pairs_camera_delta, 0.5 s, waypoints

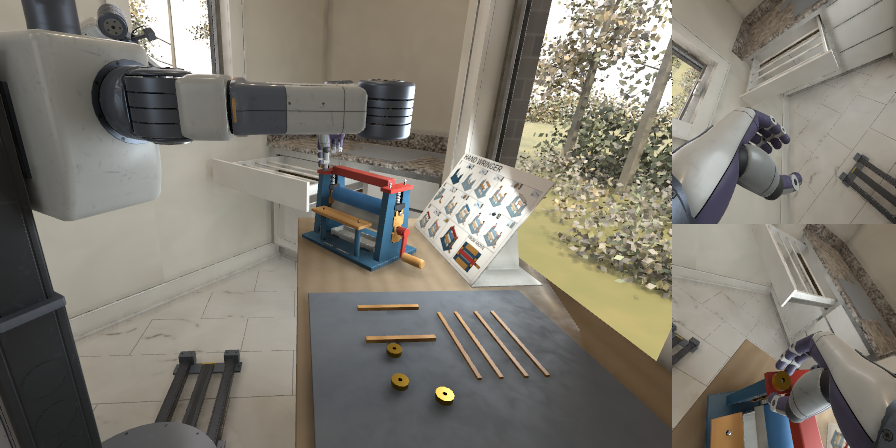R -35 -179 1041, -6 93 35, -15 -36 92, 32, tips 15 23 124, 23 70 126, 6 70 126, -10 41 62, -21 39 58. L -572 -398 1109, -5 94 35, -28 32 -90, 42, tips 15 -18 125, 21 -75 125, 4 -76 125, -12 -76 122, -27 -78 109. Base. Camera 1258, 4 -94 -35

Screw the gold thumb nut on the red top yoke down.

R: position x=+22 y=+1 z=-5 rotation rx=-0.4 ry=+0.1 rz=-1.3 grip=-2 thumb thumb_x=+0 thumb_y=+0 thumb_z=+0 index index_x=+0 index_y=+0 index_z=+0 middle middle_x=+0 middle_y=-4 middle_z=-2 ring ring_x=+0 ring_y=-1 ring_z=+3 little little_x=+0 little_y=-1 little_z=+2 | L: position x=+0 y=+0 z=+0 grip=+1 thumb thumb_x=+0 thumb_y=+1 thumb_z=+0 index index_x=+0 index_y=+1 index_z=+1 ring ring_x=+0 ring_y=+0 ring_z=+0 | base forward=+0 left=+0 turn_left=+0.0
